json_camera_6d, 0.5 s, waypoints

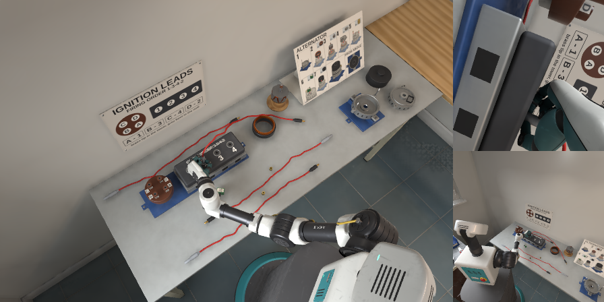R -98 31 1396, 33 -65 69, -94 -32 16, 7, tips 17 30 109, 18 59 112, 7 45 63, -10 43 56, -22 42 51. Base. Camera 1374, -1 -43 -90
{"arm": {"position": [-0.098, 0.031, 1.396], "rotation": [-0.116, 0.695, 0.710, -0.936, -0.315, 0.156], "gripper": 0.007, "thumb": [0.017, 0.030, 0.109], "index": [0.018, 0.059, 0.112], "middle": [0.007, 0.045, 0.063], "ring": [-0.010, 0.043, 0.056], "little": [-0.022, 0.042, 0.051]}, "base": [0.000, 0.000, 0.000]}

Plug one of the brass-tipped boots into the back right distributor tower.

{"arm": {"position": [-0.109, 0.051, 1.374], "rotation": [-0.116, 0.698, 0.707, -0.936, -0.316, 0.158], "gripper": 0.020, "thumb": [0.017, 0.024, 0.107], "index": [0.017, 0.070, 0.108], "middle": [0.007, 0.044, 0.074], "ring": [-0.010, 0.042, 0.064], "little": [-0.021, 0.039, 0.058]}, "base": [0.000, 0.000, 0.000]}
